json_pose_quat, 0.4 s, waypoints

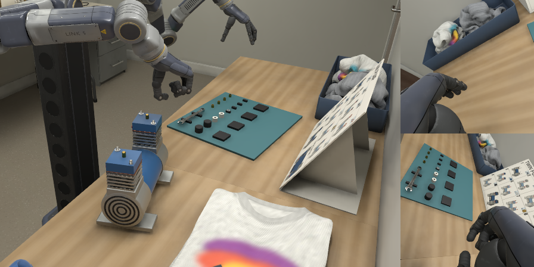R 441 -254 1008, -1 -1 -100, 50 87 -1, 7, tips 18 31 106, 18 63 108, 7 43 74, -10 40 66, -21 39 60. L 374 447 975, 0 0 -100, -97 -26 0, 96, tips 15 12 123, 21 -106 124, 4 -106 125, -13 -107 122, -28 -104 102. Base. Camera 857 -1070 1425, -33 81 -49, 91 40 5
{"right": {"position": [0.441, -0.254, 1.008], "rotation": [0.002, -0.257, -0.966, 0.004], "gripper": 0.007, "thumb": [0.018, 0.031, 0.106], "index": [0.018, 0.063, 0.108], "middle": [0.007, 0.043, 0.074], "ring": [-0.010, 0.040, 0.066], "little": [-0.021, 0.039, 0.060]}, "left": {"position": [0.374, 0.447, 0.975], "rotation": [0.001, -0.793, 0.609, -0.001], "gripper": 0.096, "thumb": [0.015, 0.012, 0.123], "index": [0.021, -0.106, 0.124], "middle": [0.004, -0.106, 0.125], "ring": [-0.013, -0.107, 0.122], "little": [-0.028, -0.104, 0.102]}, "base": [0.000, 0.000, 0.000]}

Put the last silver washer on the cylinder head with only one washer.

{"right": {"position": [0.449, -0.115, 0.958], "rotation": [0.000, -0.257, -0.966, 0.001], "thumb": [0.018, 0.030, 0.106]}}
